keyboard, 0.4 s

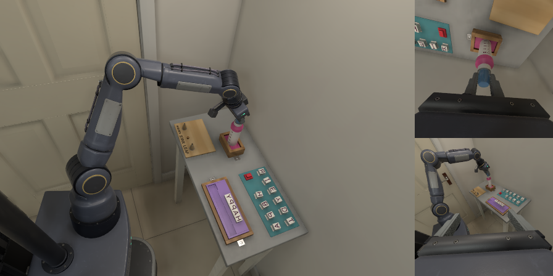R 31 549 62, 15 46 88, 96 14 -23, 110. L 211 752 695, 37 90 21, -49 0 87, 26. Base. Camera 944, 9 79 61, 99 -11 0

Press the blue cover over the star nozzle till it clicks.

R> d1 w1 L> r14 x7
